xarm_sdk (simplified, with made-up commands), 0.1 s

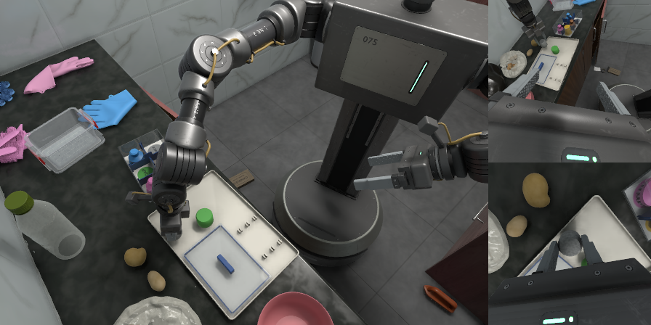R 695 -318 68, 11 -13 -99, -76 -65 0, 44. L 434 61 283, 18 -78 -59, -92 7 -38, 110. Camera 896 26 848, -50 -30 -81, -51 86 0
right.set_servo_cartesian([694.7, -318.3, 67.8, 179.9, -9.8, -49.5])
right.set_gripper_position(339)
left.set_servo_cartesian([434.1, 60.8, 283.0, -147.4, -45.1, -118.9])
left.set_gripper_position(850)

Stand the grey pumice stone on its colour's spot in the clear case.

right.set_servo_cartesian([687.8, -325.9, 113.6, 179.9, -9.8, -50.0])
right.set_gripper_position(311)
left.set_servo_cartesian([433.5, 60.9, 283.3, -147.3, -45.1, -119.0])
